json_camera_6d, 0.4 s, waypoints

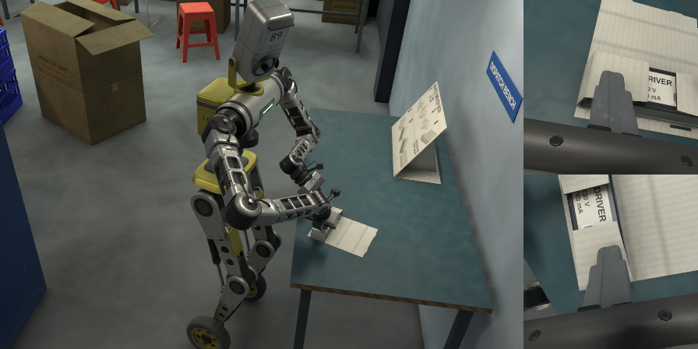R 221 178 1844, 21 43 88, 88 31 -36, 0. L 247 111 1936, 70 72 4, -47 49 -73, 0. Base. Camera 1257, 5 -81 -58
{"right": {"position": [0.221, 0.178, 1.844], "rotation": [0.427, -0.849, 0.310, 0.879, 0.310, -0.364], "gripper": 0.000}, "left": {"position": [0.247, 0.111, 1.936], "rotation": [0.541, -0.490, -0.683, -0.473, 0.494, -0.730], "gripper": 0.000}, "base": [0.000, 0.000, 0.000]}

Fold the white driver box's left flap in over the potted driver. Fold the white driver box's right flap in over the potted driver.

{"right": {"position": [0.221, 0.180, 1.845], "rotation": [0.427, -0.849, 0.310, 0.878, 0.309, -0.364], "gripper": 0.000}, "left": {"position": [0.232, 0.125, 1.915], "rotation": [0.557, -0.471, -0.684, -0.476, 0.493, -0.728], "gripper": 0.043}, "base": [0.000, 0.000, -0.001]}
